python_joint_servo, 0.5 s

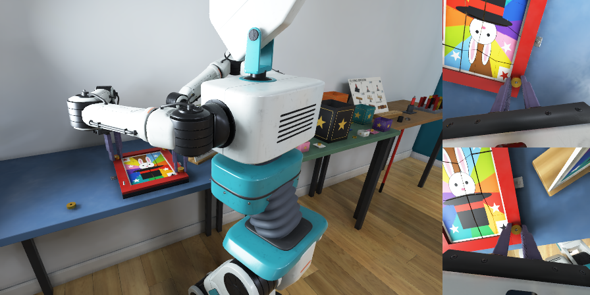R joints 111 -5 -112 97 -70 65 127, 342 81 862, 0 0 -100, -55 -83 0, 24. L joints 90 27 -94 58 -88 87 -140, 602 227 862, -1 0 -100, -15 99 0, 24. Torso joints 315. Base. Camera -342 532 1323, 65 -63 -42, -69 -72 3
right.servo_j([1.936, -0.089, -1.962, 1.690, -1.223, 1.129, 2.215])
right.gripper.move(0.024)
left.servo_j([1.572, 0.466, -1.643, 1.006, -1.531, 1.518, -2.448])
left.gripper.move(0.024)
torso.move(0.315)
base.move(0.000, 0.000, 0.000)

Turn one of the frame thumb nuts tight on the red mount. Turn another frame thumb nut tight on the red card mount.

right.servo_j([1.936, -0.089, -1.962, 1.690, -1.222, 1.128, 2.224])
right.gripper.move(0.039)
left.gripper.move(0.039)
